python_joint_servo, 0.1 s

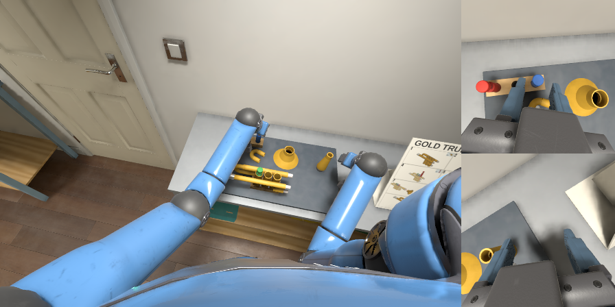R joints 44 -2 115 0 -78 0, 413 -532 129, 42 -40 -82, -69 -72 0, 80. L joints -38 37 62 -1 -64 1, 626 -215 147, 46 -35 -82, -61 -79 0, 41. Torso joints 719. Base. Camera 98 -11 831, 53 -9 -84, -16 -99 0
right.servo_j([0.761, -0.034, 2.014, 0.002, -1.366, 0.004])
right.gripper.move(0.080)
left.servo_j([-0.671, 0.648, 1.080, -0.010, -1.116, 0.018])
left.gripper.move(0.041)
torso.move(0.719)
base.move(0.000, 0.000, 0.000)

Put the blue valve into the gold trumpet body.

left.servo_j([-0.672, 0.660, 1.044, -0.011, -1.091, 0.019])
